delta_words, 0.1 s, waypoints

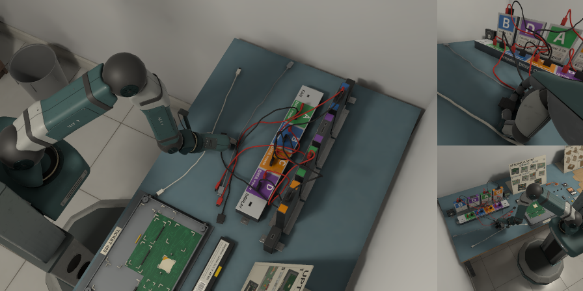R -90 1435 736, 15 87 47, 97 -3 -26, 8, tips 19 31 106, 18 63 108, 6 45 63. Base. Camera 1431, -7 89 45, 100 7 0

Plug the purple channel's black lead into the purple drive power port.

R left 2 down 4 away 1 tipnear 7 ccw 6 tipright 2 close 8t499504499i501494498m500500500 B501500500
